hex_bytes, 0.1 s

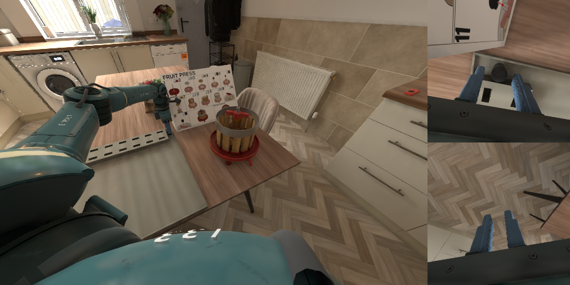R 430 230 121, 0 100 0, -90 0 43, 20. L -242 464 605, 0 100 0, 46 0 -89, 44. Base. Head 26 43. Camera 507, 0 68 73, 100 0 0

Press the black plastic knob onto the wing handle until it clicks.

800800800800800800D1E8077F983B80080080098F800800800800800
